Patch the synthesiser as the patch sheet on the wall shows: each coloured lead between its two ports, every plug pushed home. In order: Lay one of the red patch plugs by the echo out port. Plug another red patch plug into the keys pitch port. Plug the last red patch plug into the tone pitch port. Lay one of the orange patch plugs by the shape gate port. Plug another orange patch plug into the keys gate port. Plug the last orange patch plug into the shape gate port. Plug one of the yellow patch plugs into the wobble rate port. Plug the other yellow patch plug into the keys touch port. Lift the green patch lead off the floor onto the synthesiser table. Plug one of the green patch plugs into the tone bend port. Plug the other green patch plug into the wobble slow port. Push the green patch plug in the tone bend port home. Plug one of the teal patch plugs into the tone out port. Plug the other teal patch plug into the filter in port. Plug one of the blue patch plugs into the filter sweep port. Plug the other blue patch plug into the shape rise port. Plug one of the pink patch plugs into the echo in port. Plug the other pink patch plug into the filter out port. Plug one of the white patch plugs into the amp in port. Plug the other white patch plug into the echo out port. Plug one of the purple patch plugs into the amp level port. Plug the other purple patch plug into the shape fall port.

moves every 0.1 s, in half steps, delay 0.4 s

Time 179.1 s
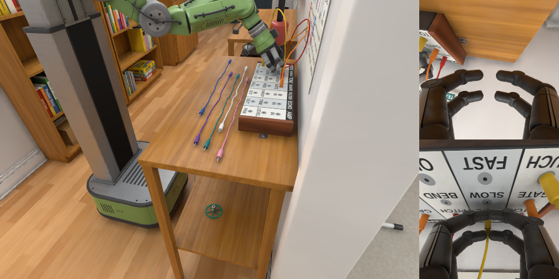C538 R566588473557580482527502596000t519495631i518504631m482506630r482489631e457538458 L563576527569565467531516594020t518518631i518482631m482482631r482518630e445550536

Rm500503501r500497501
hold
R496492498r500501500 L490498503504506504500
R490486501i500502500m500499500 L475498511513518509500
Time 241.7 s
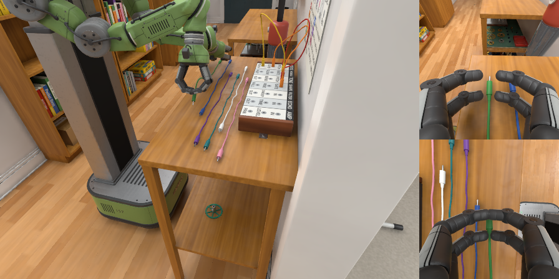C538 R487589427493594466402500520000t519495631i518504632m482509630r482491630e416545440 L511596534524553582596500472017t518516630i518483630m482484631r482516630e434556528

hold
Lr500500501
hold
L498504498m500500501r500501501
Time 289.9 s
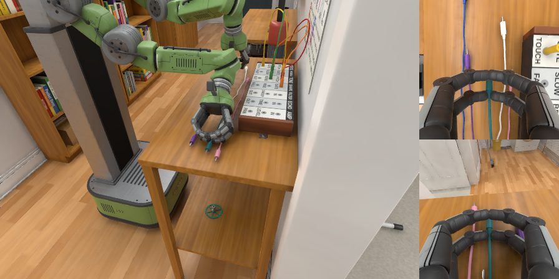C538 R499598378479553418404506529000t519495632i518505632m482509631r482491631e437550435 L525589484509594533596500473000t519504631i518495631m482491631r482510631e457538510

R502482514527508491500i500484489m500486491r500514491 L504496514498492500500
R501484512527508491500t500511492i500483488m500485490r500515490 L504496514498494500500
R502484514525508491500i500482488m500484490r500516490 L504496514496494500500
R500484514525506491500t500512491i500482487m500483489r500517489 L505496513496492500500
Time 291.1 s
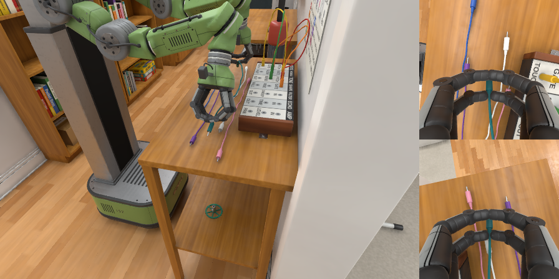C538 R500589387483589458410504544000t519495631i518505632m482509631r482492631e436545430 L528587492503596527599500490000t519504631i518495631m482491631r482510631e460536514

R504484538517526486500i500476481m500477483r500523483 L500486516481472494500
R505486542515530486500t499517487i500475480r500523482 L500486514481468494500e494502519
R505486544515530486500i500474480m500476482r500524482 L502484514481468496500e494502519
R507484542514530484500t500517486i500474478m500475481r500525481e490498503 L501484512479468496500e492500519
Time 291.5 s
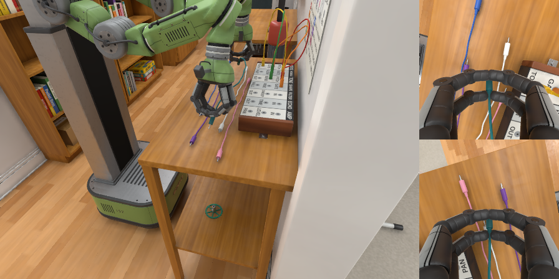C538 R501586391488596476414502551000t519495631i518505632m482509631r482492631e436543427 L529586494501597523600499500000t519504631i518495631m482491631r482510631e460535516

R509484541514532484500t500518485i500473477m500475480r500525480e489496505 L499484512479468494500
R507486544515532486500m500474480r500526480 L499484512479468494500
R507486546515532486500t500519485i500472476m500474479r500526479 L501486512479468494500
R509486543512530485500t500519484i500471475m500473478r500527478e489512507 L503486508481470492500
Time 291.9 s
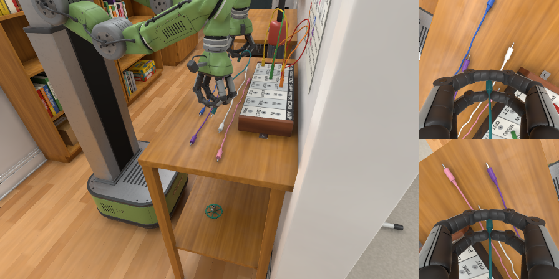C538 R503584400495599490427503568000t518495631i518506632m482509631r482492631e435544428 L529583497502600509597496523000t519504631i518495631m482491631r482510631e458535520

R510486539512528485500m500472477r500527477e487510507 L505488506481472492500
R512488535510528485500t500520483i500470474r500528477 L506490503481472488500
R515492531506526485500r500528476 L510492499480474486500
R517494526502524486500 L512492497480478484500
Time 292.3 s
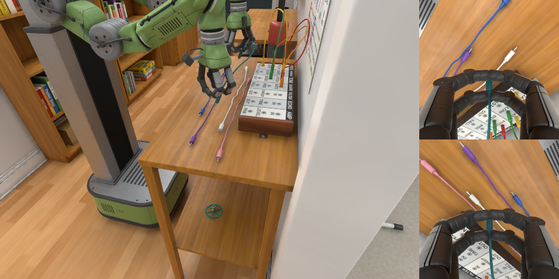C538 R505580410505600500446502584000t518495631i518506632m482509631r482492631e432545429 L530580499505600494589498546000t519504631i518495631m482491631r482510631e455535525

R519494524502522486500 L513492495480478484500
R521494524502522486500 L511494495482478484500
R520494522500522486500 L511496495482476482500
R518494522500522486500 L511496495480476482500
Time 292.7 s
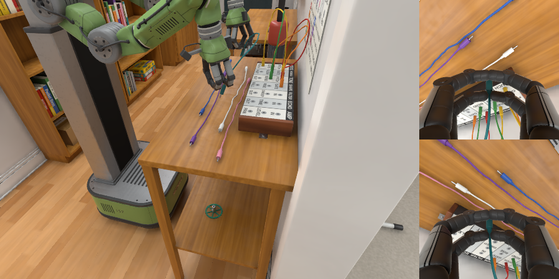C538 R509578418517599505465502594000t518495631i518506632m482509631r482492631e430548431 L532578499516597482577499564000t519504631i518495631m482491631r482510631e450538528

R519494524500522486500 L511494495480478482500
R521496524500522486500 L513492495482478482500
R520496522502522486500 L513492495482478484500
R520494522502522486500 L513494495480478484500
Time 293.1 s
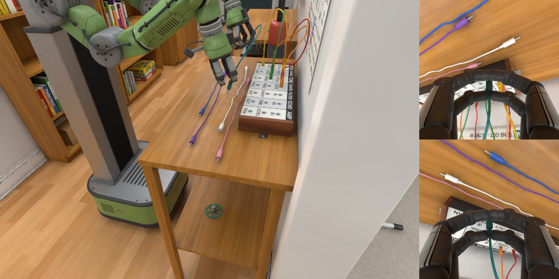C538 R514577423527596502482503598000t518495631i518506632m482509631r482492631e428551433 L536577498532591473565500576000t519504631i518495631m482492631r482510631e444542530

R520494522500522486500 L515492494480476482500
R521496524500522486500m500472476 L513494495482476482500
R520496522500522486500 L513492493482478482500
R522496520500520486500 L511494493484482486500
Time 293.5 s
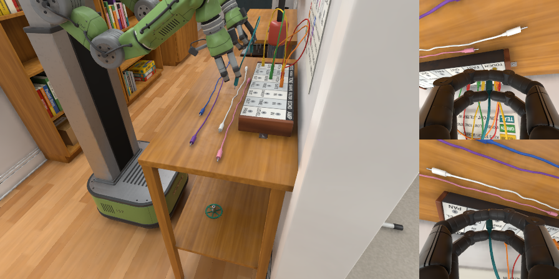C538 R519576428537593497499504600000t518495631i518506632m482509631r482492631e427553436 L539575496547582467552505585000t519504631i518495631m482492631r482510631e437545531

R526494517500518486500 L510496495487486489500
R533498510501514490500 L506496497491490493500
R542500501501510494500
R551502492500506496500
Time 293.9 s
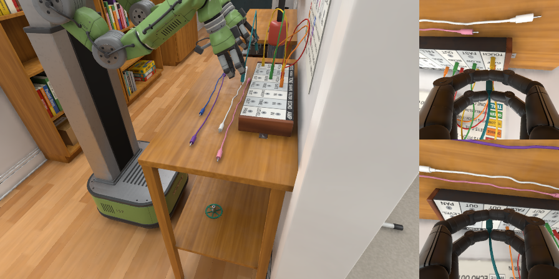C538 R524575433545589491516502599000t518495631i518506632m482509631r482492631e427554438 L544573495563570466537512592000t519504631i518495631m482492631r482510631e431548532

R559504486
R560506481
R558504480
R550508482
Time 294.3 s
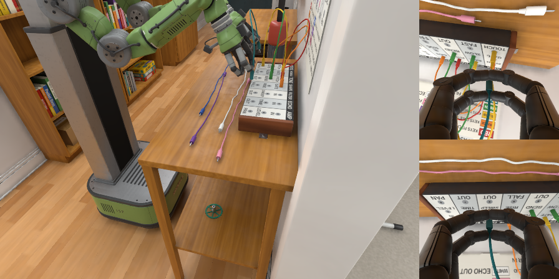C538 R532575435550586486527500596000t518495631i518506632m482509631r482492631e431554440 L545573494569564466531516594000t519504631i518495631m482492631r482510631e429549533

R543512487
R531512491
R517512492
R506508495
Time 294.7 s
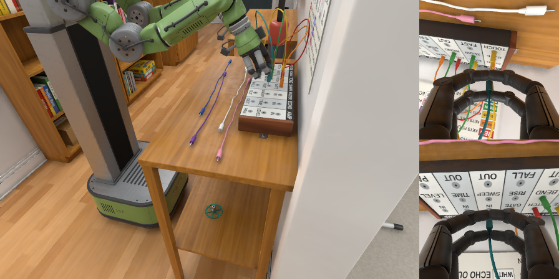C538 R545577431550585485528501596000t518495631i518506632m482509631r482492631e441549439 L545573494569564466531516594000t519504631i518495631m482492631r482510631e429549533

hold
hold
hold
hold
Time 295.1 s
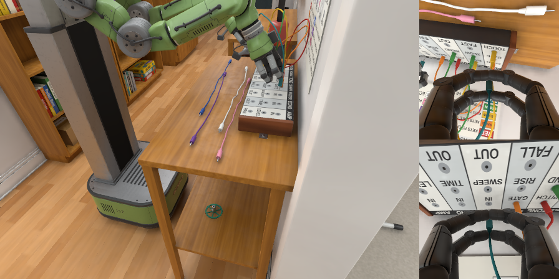C538 R553579429550585485528501596000t518495631i518506632m482509631r482492631e447546438 L545573494569564466531516594000t519504631i518495631m482492631r482510631e429549533

R500504500502500498500
R502510498
R500512498
R500508500
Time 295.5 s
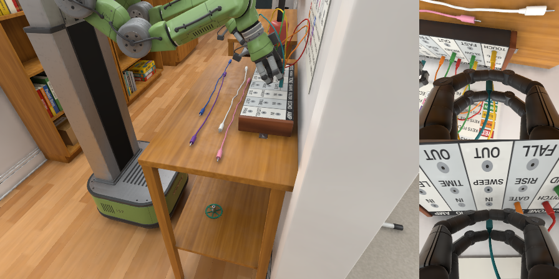C538 R553580429550585485528500596000t518495631i518506632m482509631r482492631e447547438 L545573494569564466531516594000t519504631i518495631m482492631r482510631e429549533

R498508500
R498508500
R496510500
R498508500
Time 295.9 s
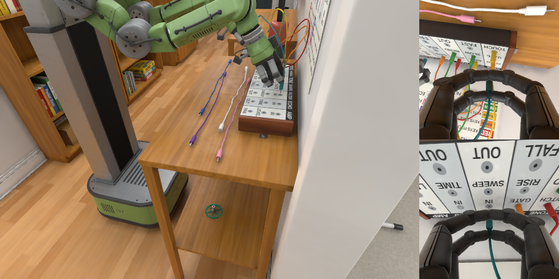C538 R554582429551585486528499596000t518495631i518506632m482509631r482492631e446547438 L545573494569564466531516594000t519504631i518495631m482492631r482510631e429549533

R498508500
R496510500
hold
hold
